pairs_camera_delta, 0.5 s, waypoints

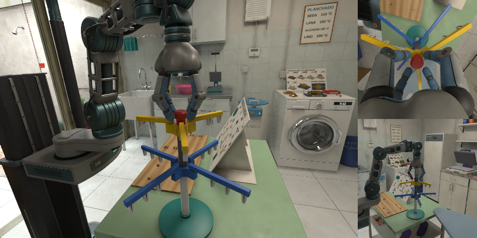R 5 -20 447, 5 95 30, 67 19 -72, 47, tips 0 -33 158, 32 0 157, 0 33 158, -33 0 157. Base. Camera 471, -5 -95 -30

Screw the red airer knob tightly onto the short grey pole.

position x=+0 y=+0 z=+0 rotation rx=-3.1 ry=-60.9 rz=-19.4 grip=-1 thumb thumb_x=+0 thumb_y=+0 thumb_z=+0 index index_x=+1 index_y=+0 index_z=+0 middle middle_x=+0 middle_y=+0 middle_z=+0 ring ring_x=-1 ring_y=+0 ring_z=+0 | base forward=+0 left=+0 turn_left=+0.0
